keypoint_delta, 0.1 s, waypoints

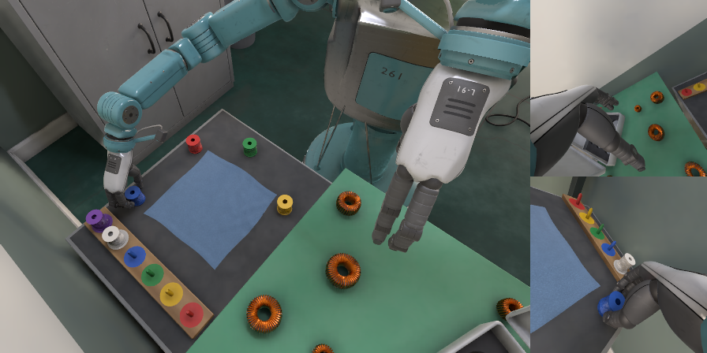R -344 723 377, 0 100 0, -35 0 -94, 34, tips 15 18 125, 22 69 126, 4 66 126. L 137 319 171, 0 100 0, 35 0 94, 96, tips 15 12 123, 21 -106 124, 4 -106 125. Base. Camera 1358, -2 86 51, 100 2 0

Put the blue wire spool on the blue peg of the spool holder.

R500501500494500483507501517t501511499i499491499m500498500 L500500500500500500500500500 B500500500
